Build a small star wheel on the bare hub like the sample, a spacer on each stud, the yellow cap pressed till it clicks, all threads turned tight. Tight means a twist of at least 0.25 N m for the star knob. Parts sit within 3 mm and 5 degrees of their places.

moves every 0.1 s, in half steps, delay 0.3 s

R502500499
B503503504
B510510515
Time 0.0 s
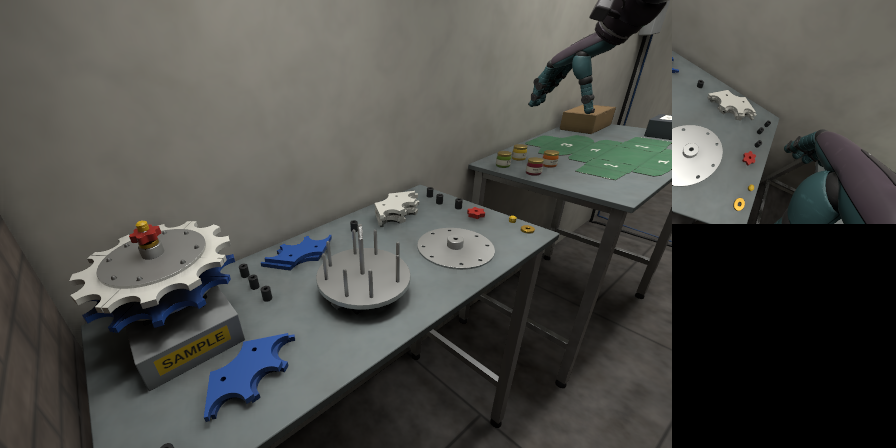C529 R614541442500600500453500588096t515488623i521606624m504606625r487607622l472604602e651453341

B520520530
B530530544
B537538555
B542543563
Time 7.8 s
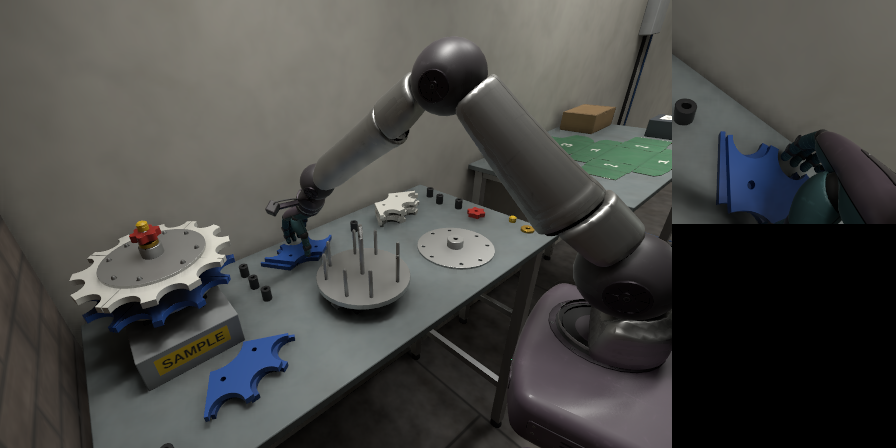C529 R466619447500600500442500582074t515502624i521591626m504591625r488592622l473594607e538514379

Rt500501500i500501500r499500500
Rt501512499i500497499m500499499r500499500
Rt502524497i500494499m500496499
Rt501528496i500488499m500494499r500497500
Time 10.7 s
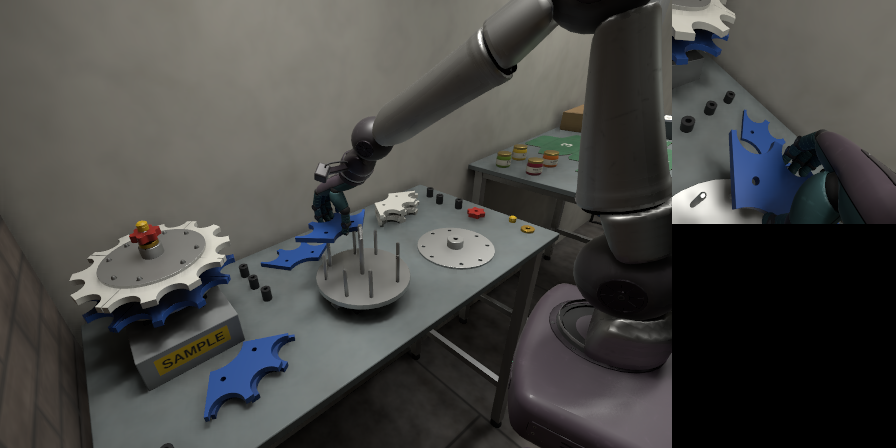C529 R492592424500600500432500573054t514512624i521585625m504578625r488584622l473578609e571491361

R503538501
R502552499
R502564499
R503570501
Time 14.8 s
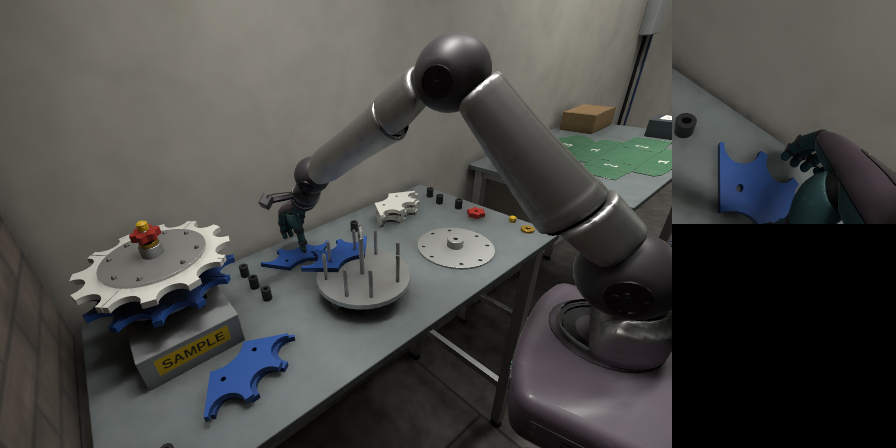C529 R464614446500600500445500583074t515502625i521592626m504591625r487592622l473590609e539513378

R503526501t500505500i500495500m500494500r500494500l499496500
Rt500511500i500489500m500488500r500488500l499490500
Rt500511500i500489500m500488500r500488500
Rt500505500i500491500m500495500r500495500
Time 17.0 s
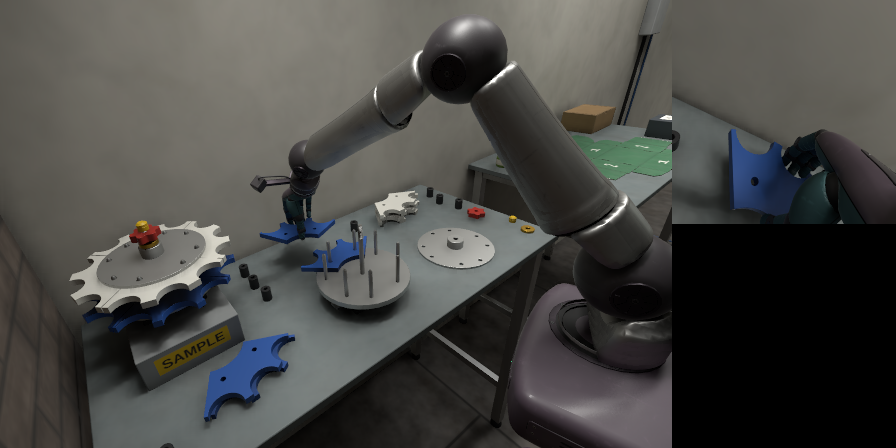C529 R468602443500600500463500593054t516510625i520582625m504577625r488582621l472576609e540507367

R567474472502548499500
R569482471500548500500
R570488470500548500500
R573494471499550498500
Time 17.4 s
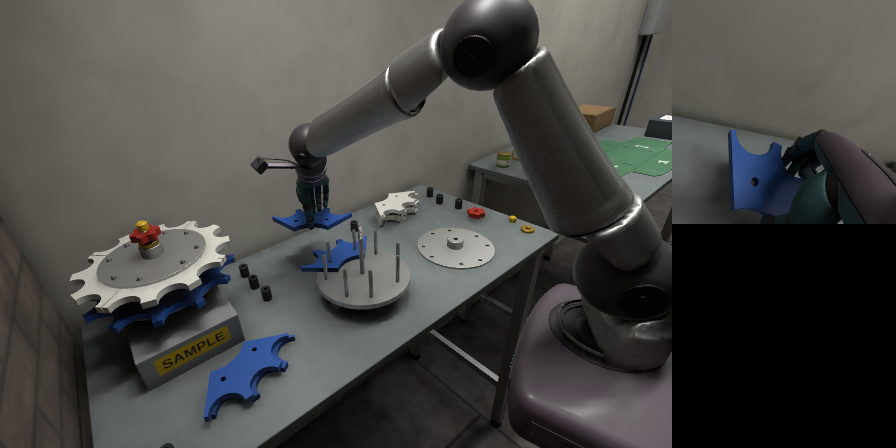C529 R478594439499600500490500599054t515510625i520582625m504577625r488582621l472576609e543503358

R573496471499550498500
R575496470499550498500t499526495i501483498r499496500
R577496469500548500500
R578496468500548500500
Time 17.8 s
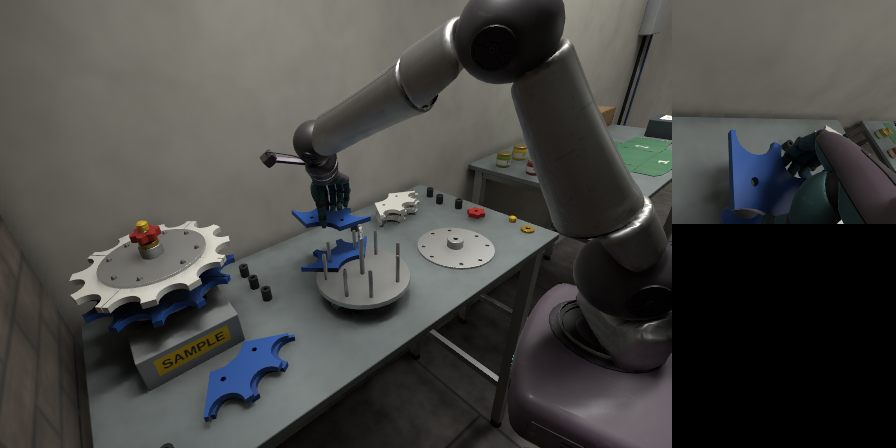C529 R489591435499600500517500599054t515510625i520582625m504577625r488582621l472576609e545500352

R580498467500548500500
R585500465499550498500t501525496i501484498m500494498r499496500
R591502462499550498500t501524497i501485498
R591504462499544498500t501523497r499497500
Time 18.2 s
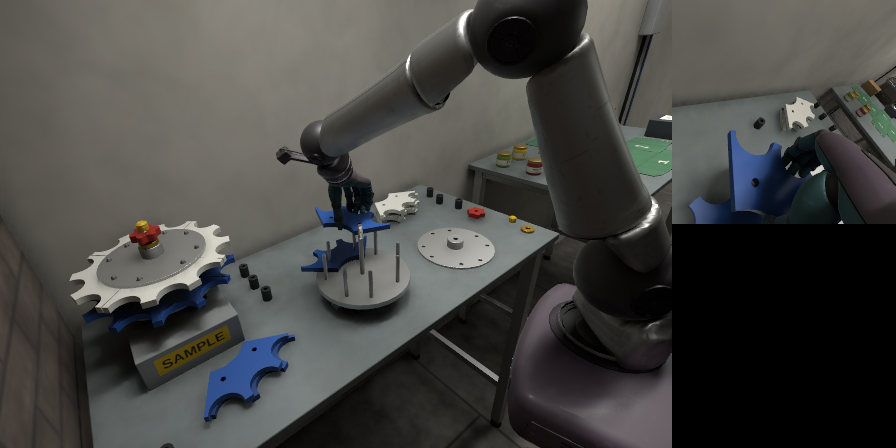C529 R500591430500600501543500590054t514510624i520582625m504577625r488582621l472576609e547499348

R584506465500536500500i501486498
R565506473500524500500m500495499
R541504484
hold
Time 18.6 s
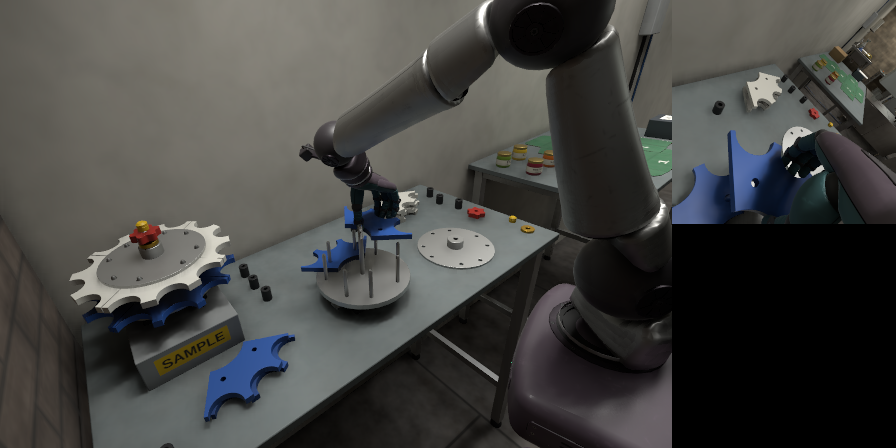C529 R514591424500600501565500576054t514510624i520582625m504576625r488582621l472576609e551497345

hold
hold
hold
R504504503495502496500
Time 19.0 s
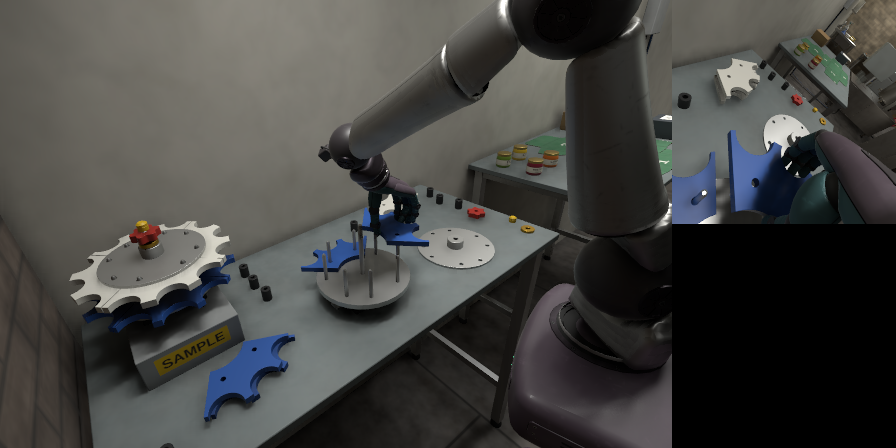C529 R522592421500600501573500568054t514510624i520582625m504577625r488582621l472576609e555495343

R505510504492504493500
R506518506492504493500
R505524504
R505536502496502497500
R504550500t502523497r498497500
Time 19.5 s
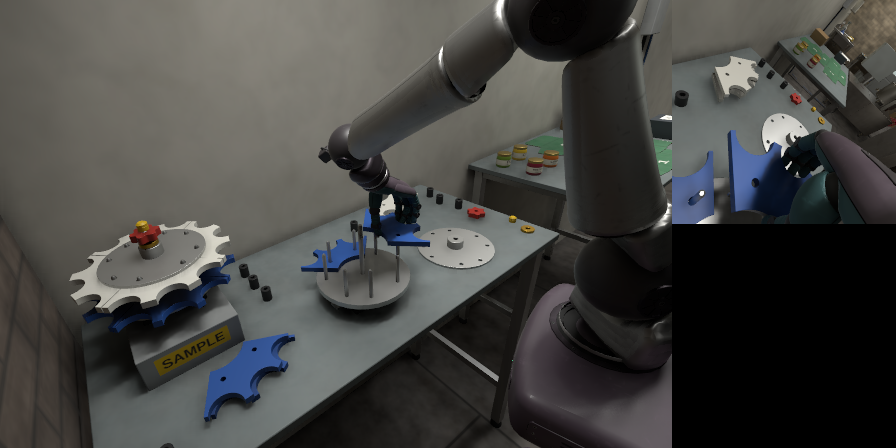C529 R522593421502600499574499568054t514510624i520582625m504577625r488582621l472576609e553496344

R503564501
R503572501
R504566500
R503554501
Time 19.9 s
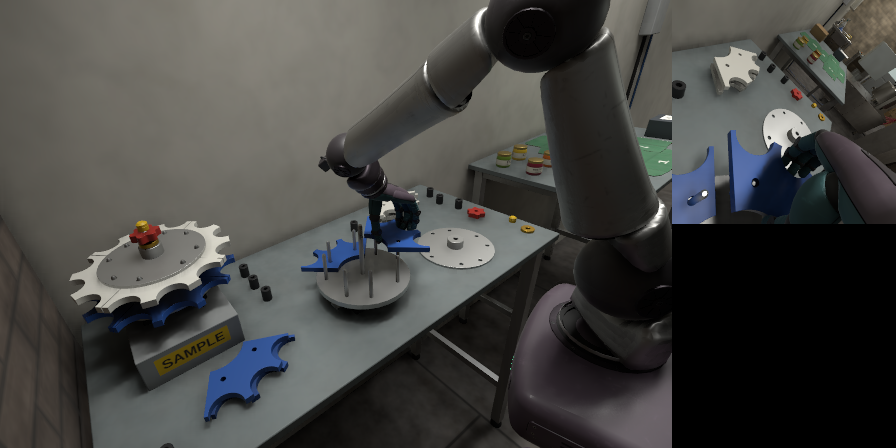C529 R523598421504600496575500567054t514510624i520582625m504577625r488582622l472576609e549498345

R504534500
R504518500
hold
hold
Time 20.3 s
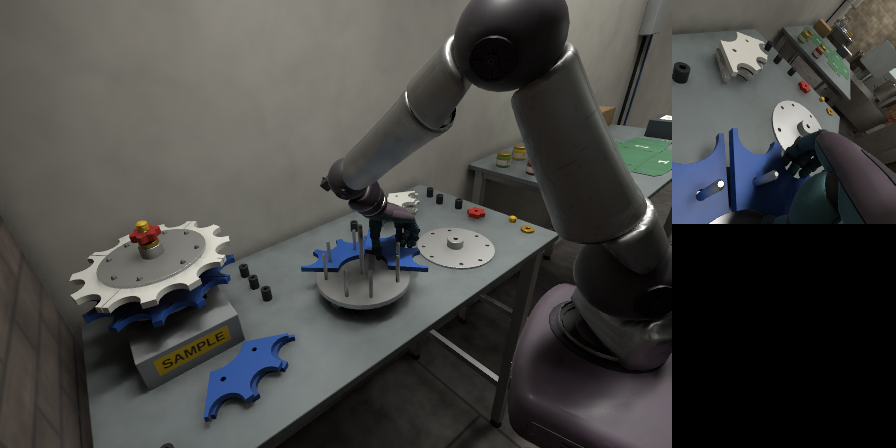C529 R523609421504600496575500567055t514510624i520582625m504577625r487582622l472576609e542502347

R503502501
hold
Rt501512499i501493499m500497499r500499500
R503500501t501500500i500499500m500500501r500500501
R503498501t500498500i500502500m500502500r500502500l500502500
Rt500496500i500504500m500505500r500505500l500505500
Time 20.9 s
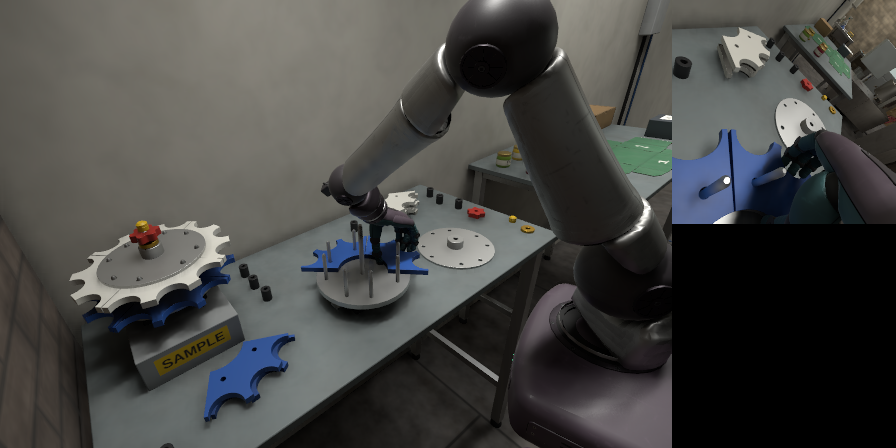C529 R523611421504600496575499567055t515509624i520582625m504576625r487582621l472576609e541503347

Rt500492500i500511500m500515499r500509500l500513500
Rt500492500i501512500m500513500r500511500l501513499
R503486501t500497500i501505500r500506500
R503464501t500501500r500501500
R503430501i500497500
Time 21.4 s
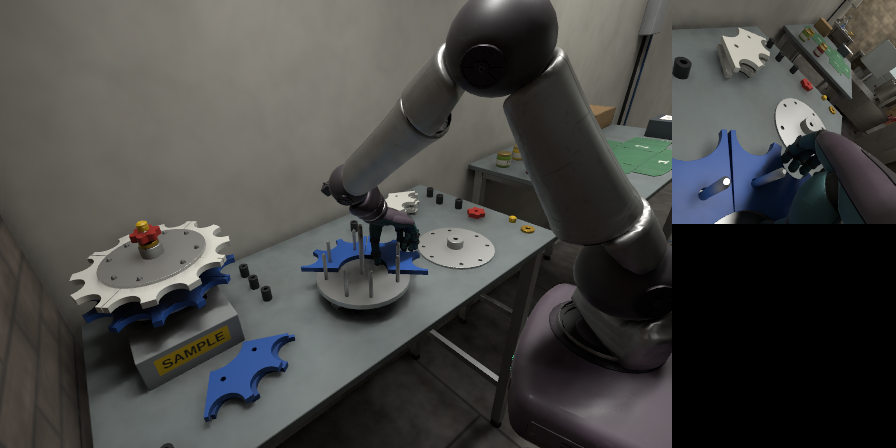C529 R523611421504600496575500567071t515502624i520590625m504586625r487589622l472586610e541503347

R504398500500498500500
R504374498500496500500
R501360497500492500500
R500354496500490500500
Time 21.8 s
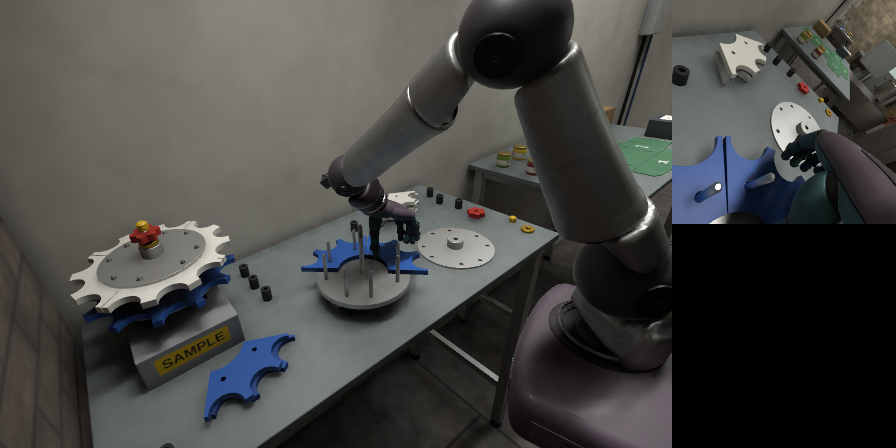C529 R523605421504600496575500567075t514501624i521592625m504591625r487592622l473591608e543501346

R499354494501488502500
R499354489501488502500
R498356483500486500500
R489370463500482500500
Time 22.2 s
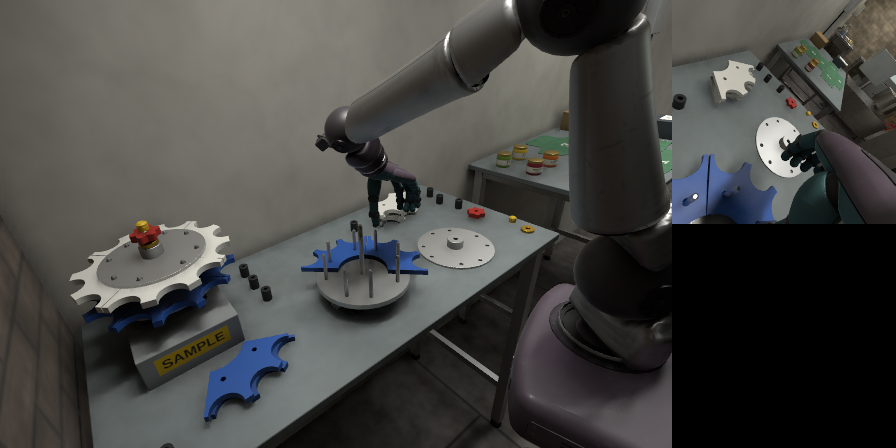C529 R522583421504600496572499570075t514502624i521591625m504591625r487592622l473591608e556494344

R477396433500474500500
R463428404501468502500
R453452382501464502500
R449466373501462502500
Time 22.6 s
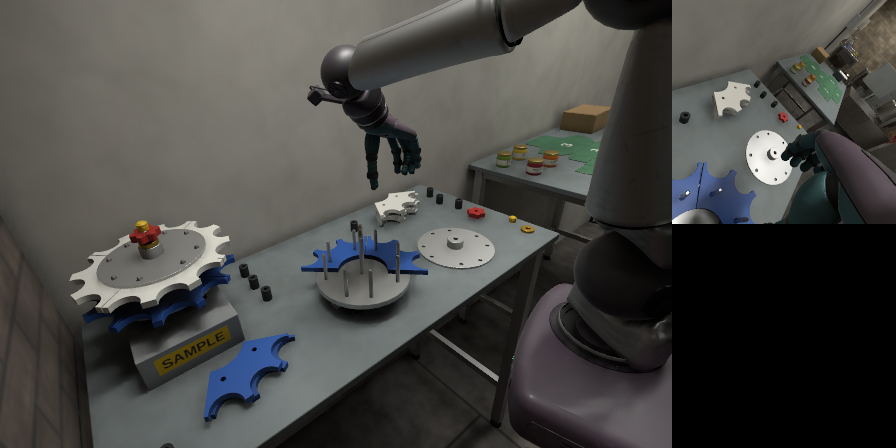C529 R521561417504600497566500576075t514502624i521591625m504591625r487592622l473591608e569490343

R447472370501460502500
R446474368501460502500
R447476367501460502500
R447476367499460503500
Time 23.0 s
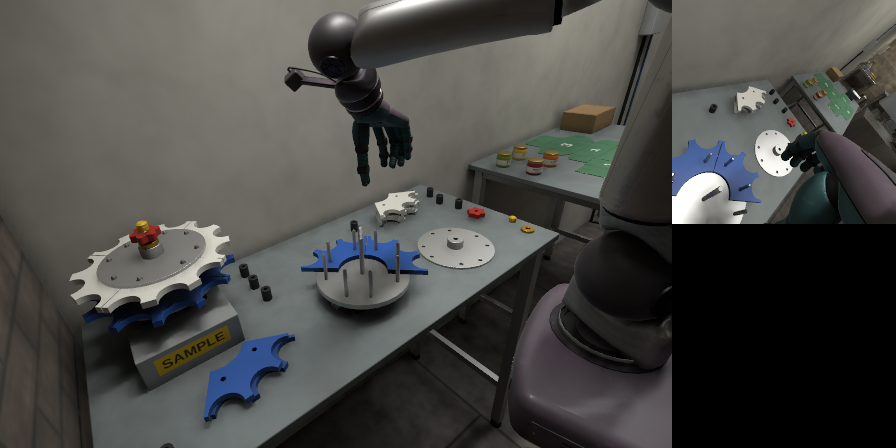C529 R513553399504600499549499587075t514502624i521591625m504591625r487592622l473591608e581488342

R447476367499460503500
R446476368499460503500
R447474370498460501500
R447476370498458501500
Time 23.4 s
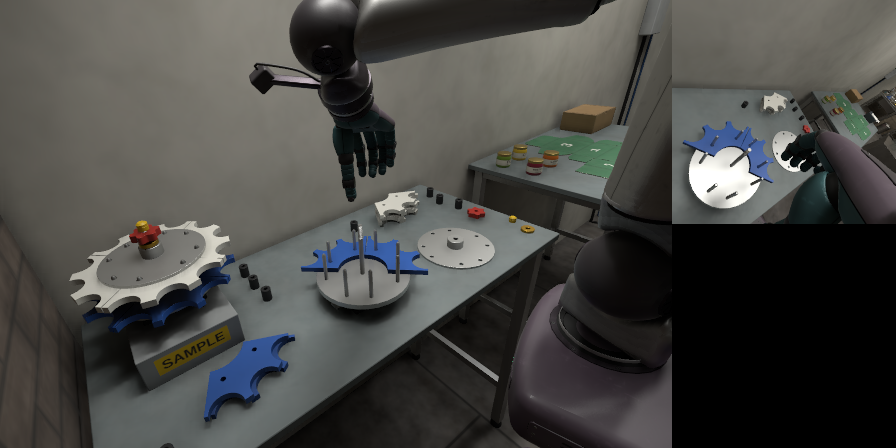C529 R504549378503600500529499596075t514502624i521591625m504591625r487592622l473591608e585487342

R448476369498458501500
R447476367499460503500
R448476369499460503500
R447478370499462503500
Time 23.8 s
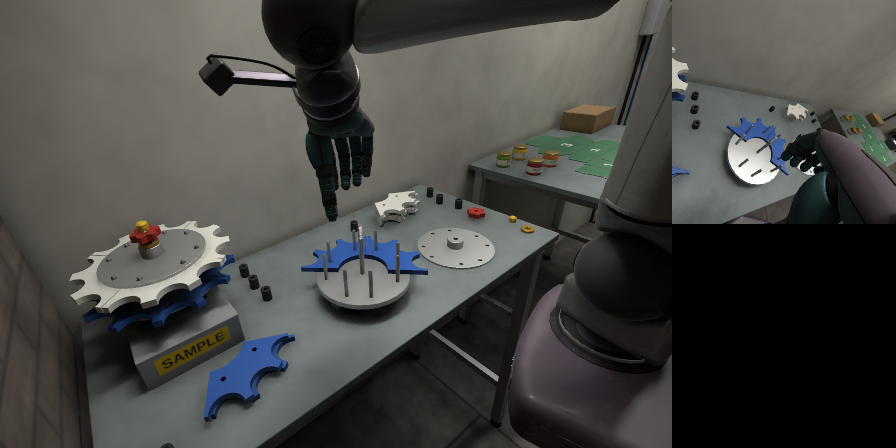C529 R495545357502600501507499600075t514502624i521591625m504591625r487592622l473591608e583488340

R447484370497464504500
R452494378496470502500
R459502397498476501500
R472506429
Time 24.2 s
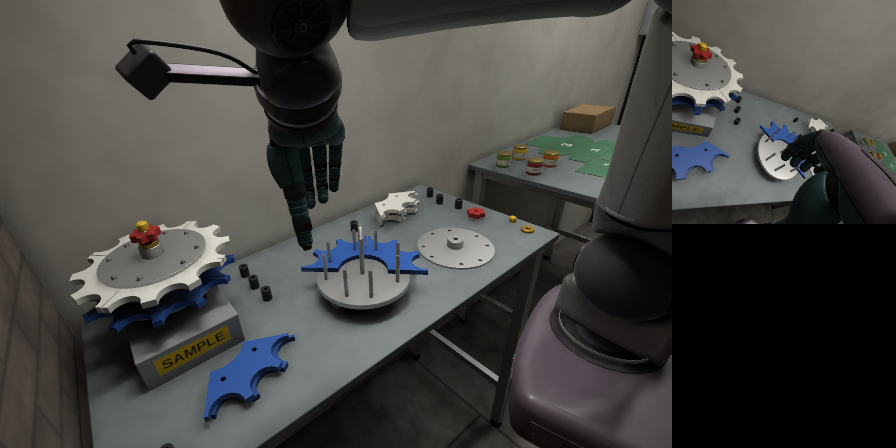C529 R487541336501600501485499599075t514502624i521591625m504591625r487592622l473591608e578488336

R485504460
R496502484
R501500497498498501500
hold
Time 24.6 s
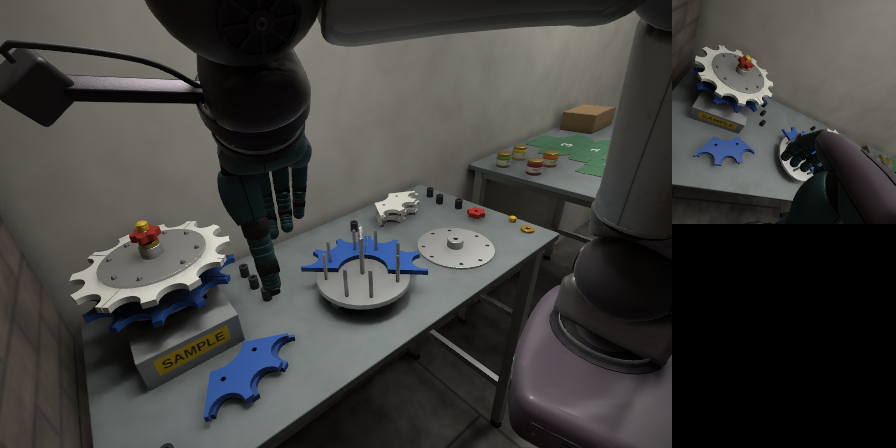C529 R480542320501600501473500596075t514502624i521591625m504591625r487592622l473591608e571490331

R503498501
Rt501505500i500496500m500496500r500496500l500499501
R498492505500496500500t501507501m500498500
R492490514501488502500t500504500m500497500
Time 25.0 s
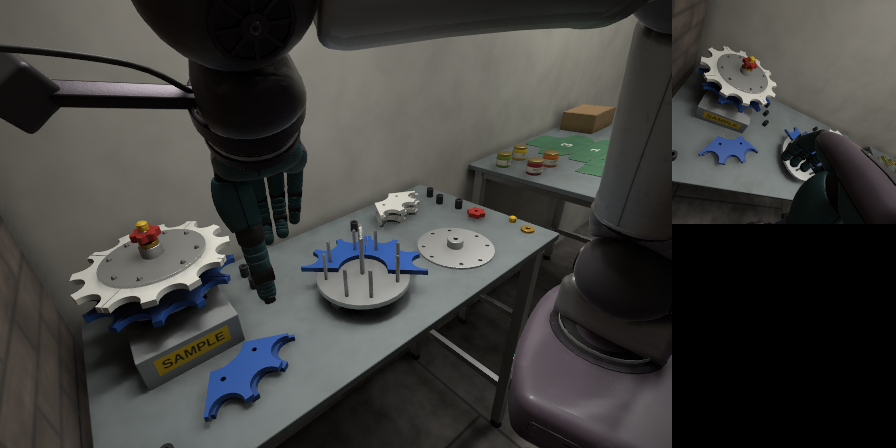C529 R479542319500600500472500596075t514502624i521591625m504591625r487592622l473591608e570491330

R478514530501476502500t500508500i500495500m500498500
R466546546500464500500t500498500i500499500m500499500
R457580558500456500500t500498500i500501500
R452598563500454500500
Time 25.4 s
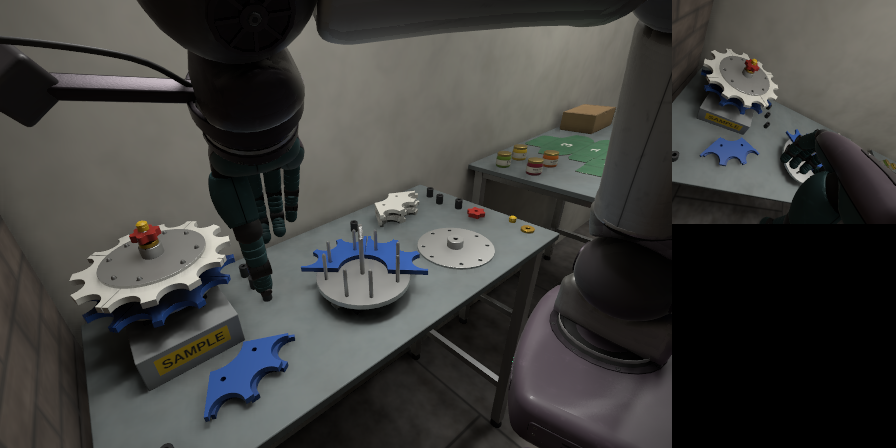C529 R478541319500600500469500595066t515507625i521587625m504588625r487588622l473590609e571491330

R451606564500452500500
R449610565498452501500
R450614566499452503500e477506504
R450616566499452503500
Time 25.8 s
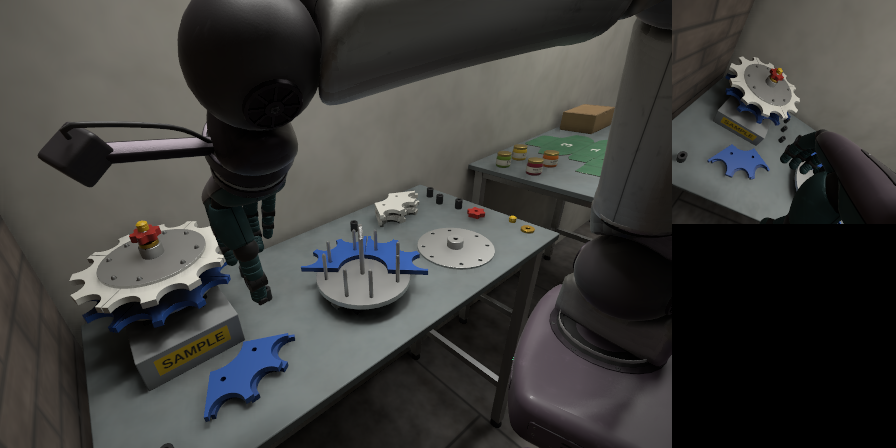C529 R471553328501600500448500585066t515506625i521587625m504588625r487588622l473590609e572490333

R451620565501456502500
R452622563501460502500
R453624560501466502500
R457626558499472503500
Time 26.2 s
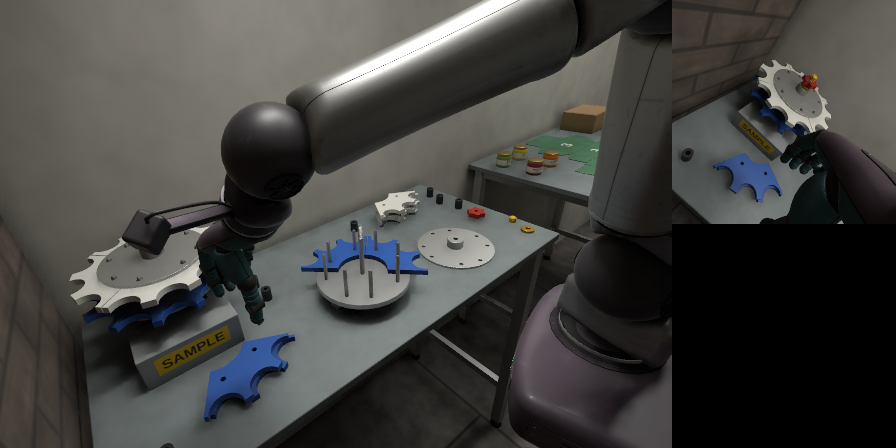C529 R463571338501600500427500568066t515506625i521587625m504588625r487588622l473590609e569491335

R459628554498478501500
R463626550498482501500
R470612541500488500500
R478590530501492502500
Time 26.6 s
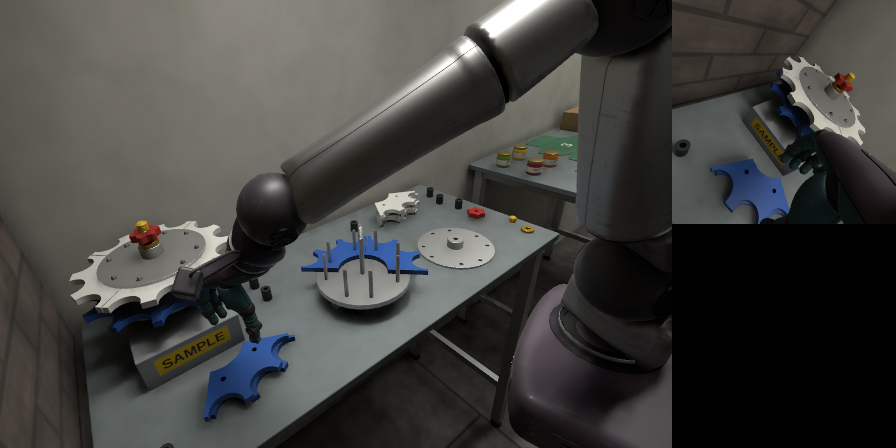C529 R455591347500600500416500554066t515506625i521587625m504588625r487588622l473590609e558494335

R488556520
hold
hold
hold
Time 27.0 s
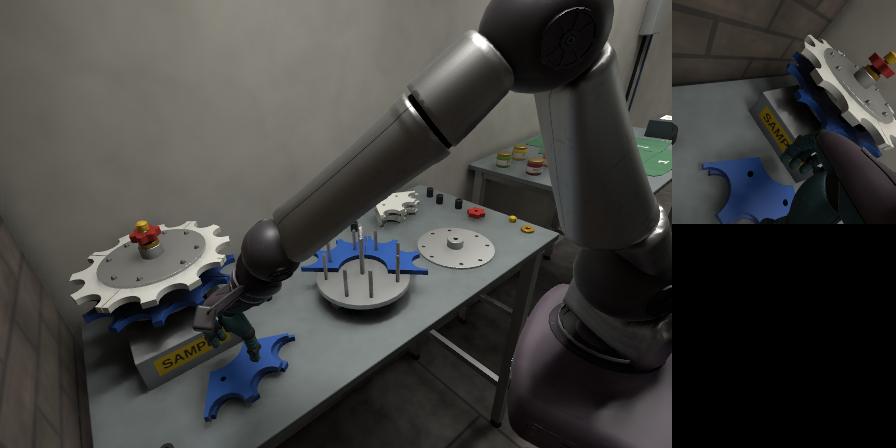C529 R450609354501600500412500548066t515506625i521587625m504588625r487588622l473590609e545500336

hold
R502516499
R504536500
R504552500
R504552500
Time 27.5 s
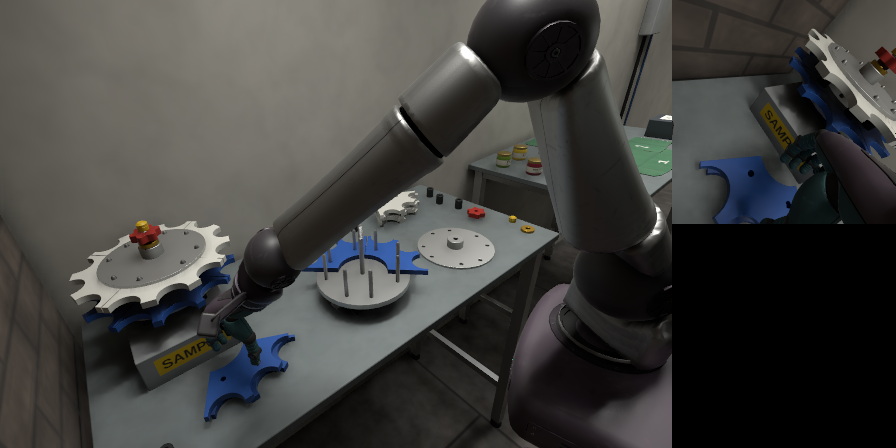C529 R449611355500600500412500547066t515506625i521587625m504588625r487588622l473590609e542502336

R504540500
R504526500t500505500i500493500m500494500r500494500l500495500
Rt500511500i500489500m500489500r500489500l500489500
R502502499t500501500i500498500m500499500r500494500l500495500
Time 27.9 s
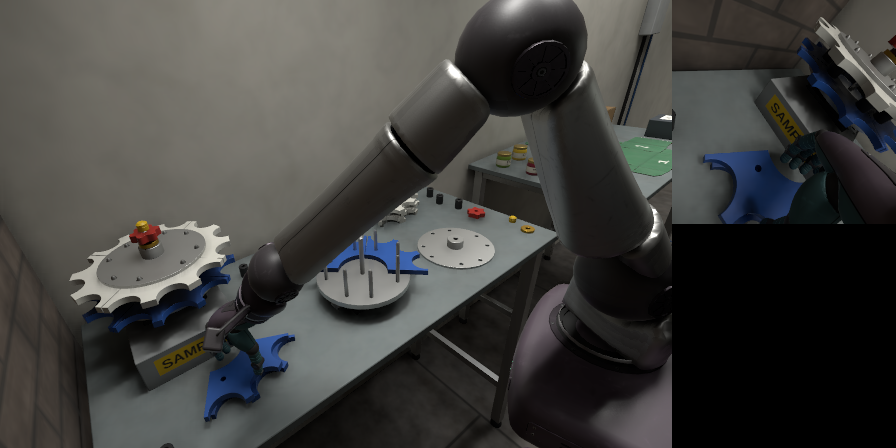C529 R449618355500600500412500547066t515506625i521587625m504588625r487588622l473590609e539505333

Rt500509499i500496500m500500499r500496500l499498500
Rt501519497i500491499m500499499
Rt502526496i500487499m500495499l500499500
Ri500486499r500496499
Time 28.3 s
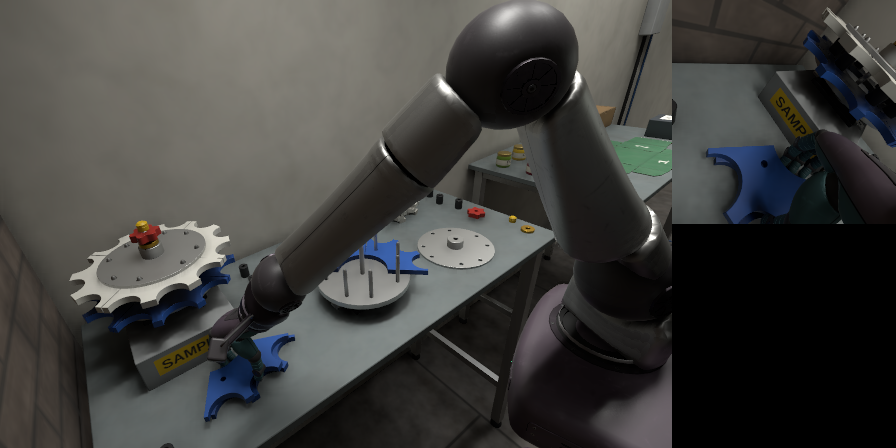C529 R449621355500600500412500547056t515510625i521582625m504580625r487581622l473581609e537507332

R503498501t501526495i500482497m500493499l500495500
hold
hold
Ri500483498
R503486501500502500500
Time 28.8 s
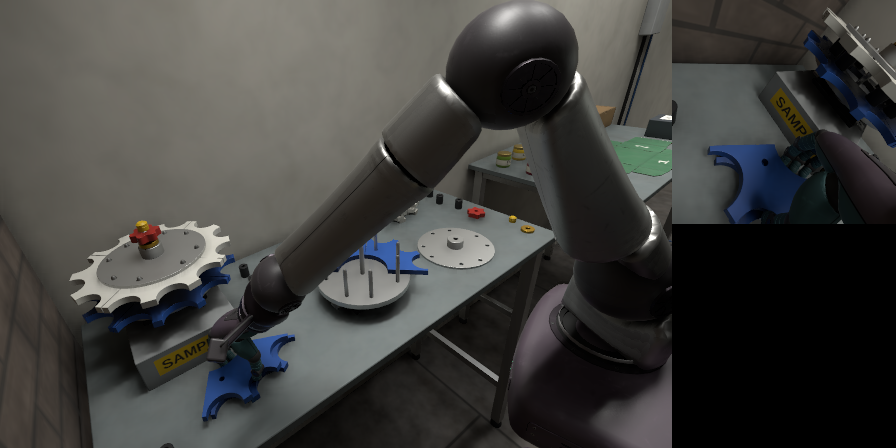C529 R449621354500600500412500547053t516513624i521583625m504580625r487582622l472580609e537507331

R504464503498506501500
R508444507498516501500
R517434514500530500500
R522436520500540500500
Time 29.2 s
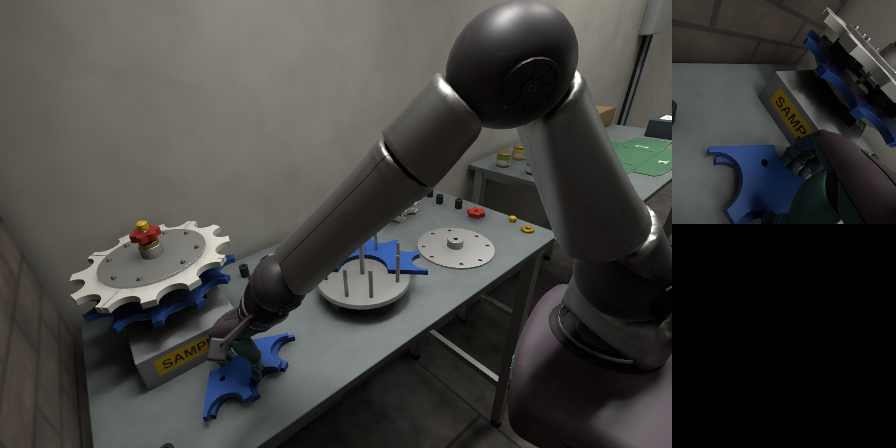C529 R449620355500600500412500548053t516513624i521582625m504579625r488581621l472577609e537507332

R527442524500546500500
R530452529500548500500
R531458531500550500500
R533462532500550500500
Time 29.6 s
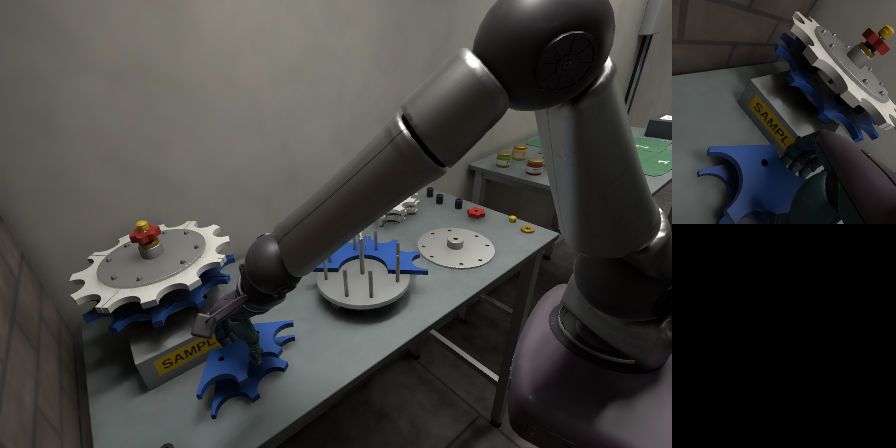C529 R451611357500600500421500561053t516513624i521582625m504579625r488581621l472577609e542503331

R533464532500552500500t500526495
R534466534500550500500
R533470532500550500500
R534472534502550499500
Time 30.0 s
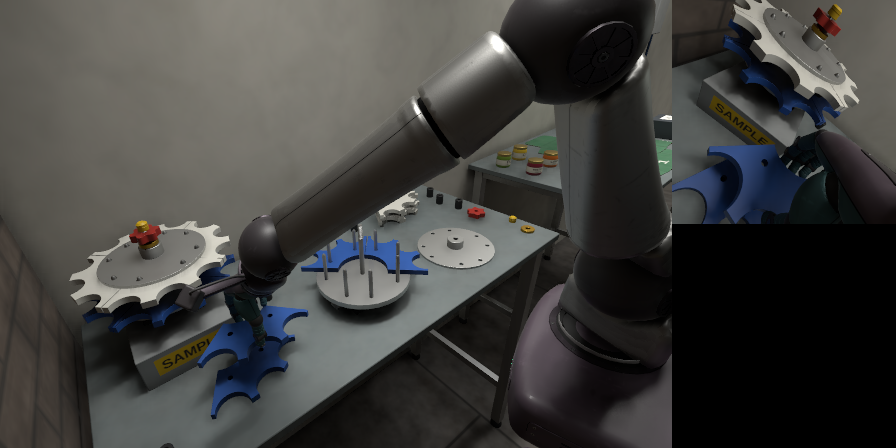C529 R456604362500600500440500580053t516513624i521582625m504579625r488581621l472577609e546501327

R534472534502550499500
R534474534502550499500
R533474535500550500500
R534476534500550500500
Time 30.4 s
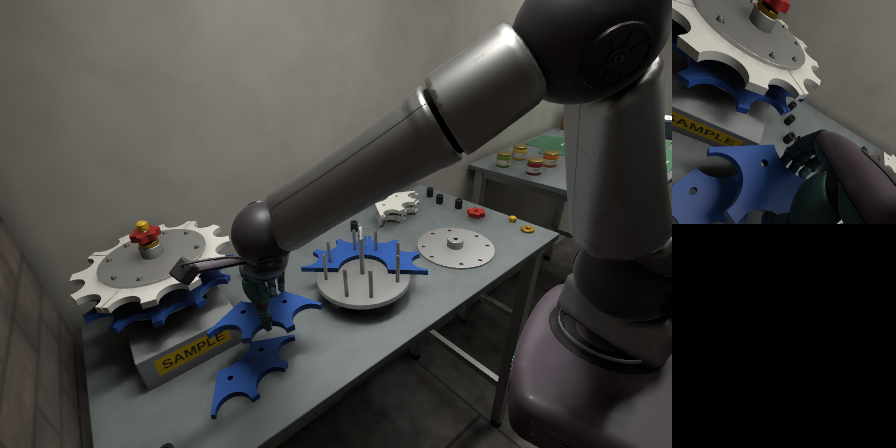C529 R461600367500600500465500594053t515513624i521582625m504579625r488581621l472577609e547501325

R535476535500550500500
R537476534500550500500
R536478537500550500500
R536478537500550500500
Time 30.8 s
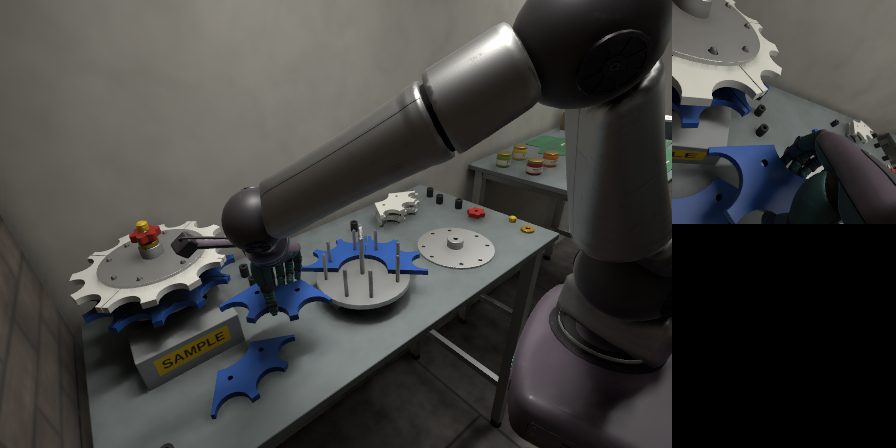C529 R466596372500600500492500600053t515513624i521582625m504579625r488581621l472577609e547502324

R537480539500550500500
R539480538500550500500
R539484538499550498500
R540486540499550498500
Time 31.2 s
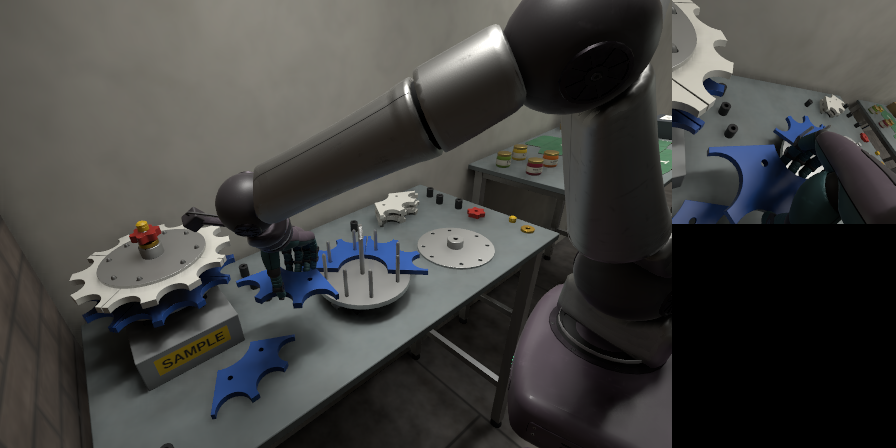C529 R471593378500600500520500598053t515513624i521582625m504579625r488581621l472577609e545503324

R542488543500550500500
R546492546500550500500
R550496550500550500500
R550506550500546500500
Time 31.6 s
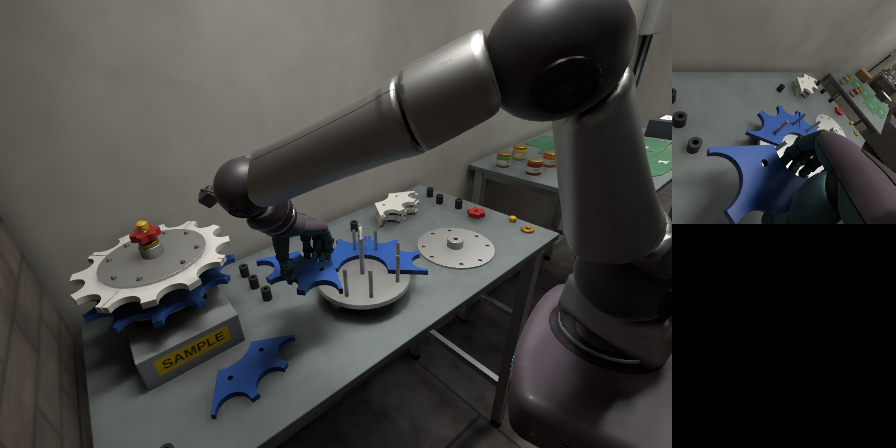C529 R477590384500600500546500589053t515513624i521582625m504579625r488581621l472577609e542504326

R549514548500538500500
R539516538500526500500
R527512524
R513506511500506500500t499526495
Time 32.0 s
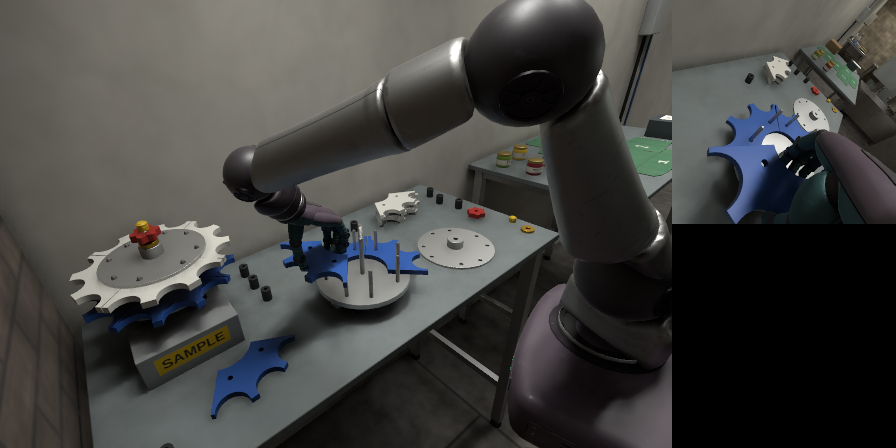C529 R484590392500600500568500573053t515513624i521582625m504579625r488581621l472577609e539506328

hold
hold
hold
R503504501500502500500
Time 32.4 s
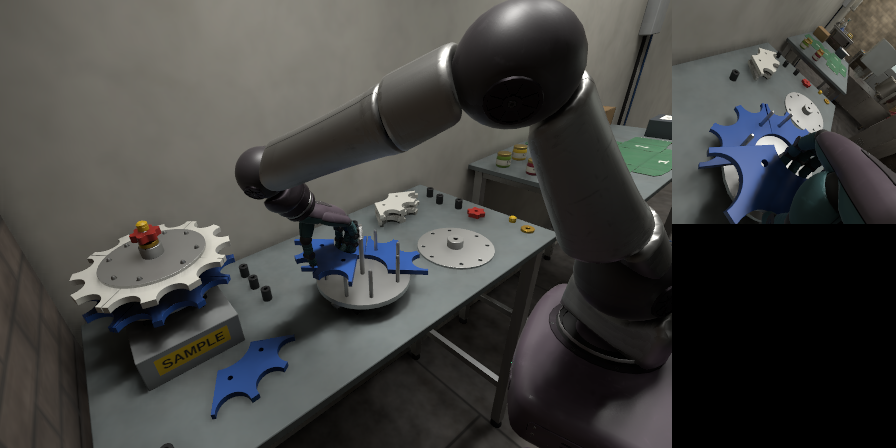C529 R488592396500600500574500567053t515513624i521582625m504579625r488582621l472577609e538506330

R503512501498504501500
R503520501
R503526501
R503540501
R502552499t502526495r500496500
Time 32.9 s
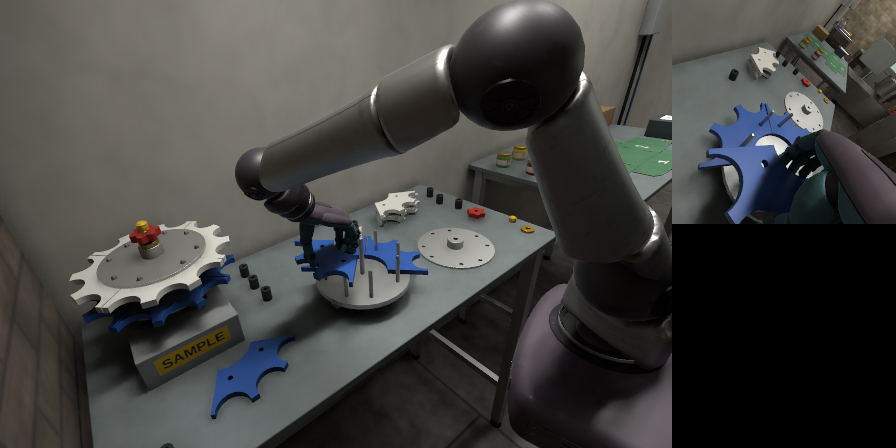C529 R488593396500600500575500566053t514513624i521582625m504579625r488582621l472577609e537507330

R502564499
R502566499
R503560501
R503550501
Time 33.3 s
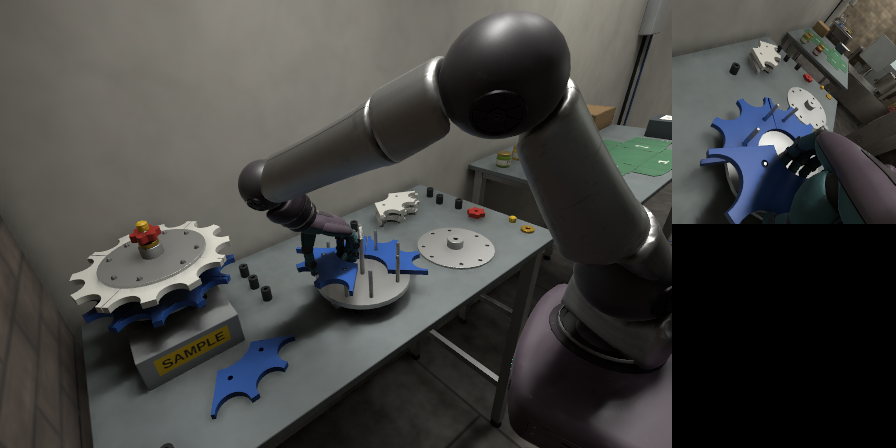C529 R488599396500600499576500566053t514513624i521582625m504579625r488582621l472577609e535509330

R503532501
hold
hold
hold
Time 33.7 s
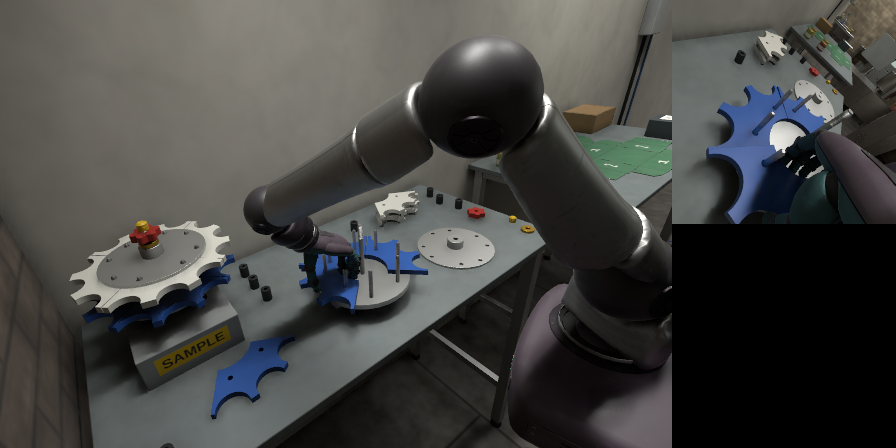C529 R488609396500600500575500566053t514513624i521582625m504580625r488582622l472577609e530513330

hold
R502496499t501513499i500491500m500497500r500498500
Rt500499500i500499500m500499500r500499500
Rt500498500i500502500m500502500r500502500l500502500
R503496501t500496500i500504500m500504500r500504500l500505500
Rt500493500i500507500m500507500r500508500l500512500
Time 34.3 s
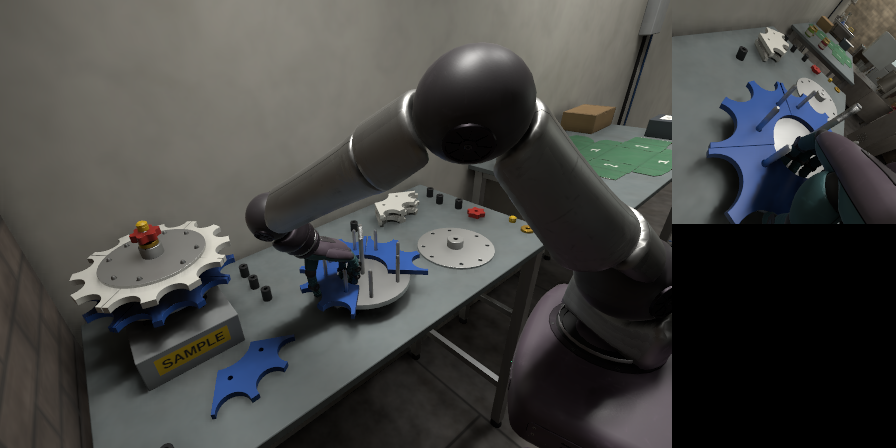C529 R488611396500600500575500566054t514512624i521582625m504580625r488582622l472577609e530514330

R503494501t501494500r500505500
R503474501t501498500i500501500r500502500
R503450501500498500500r500499500
R499420498500492500500i500498500l501501500
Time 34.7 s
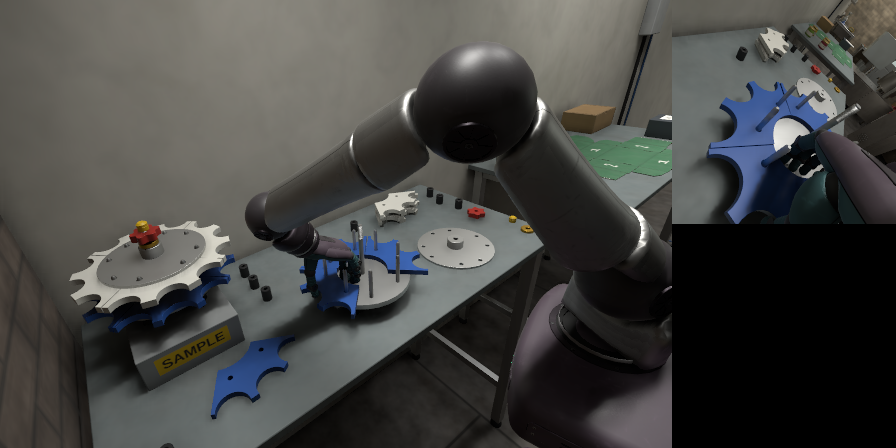C529 R488611396500600499575500566065t514506624i521588625m504585625r488588622l472587610e530513330

R497402495500484500500
R492412489500472500500
R488434482500462500500
R483464477500454500500
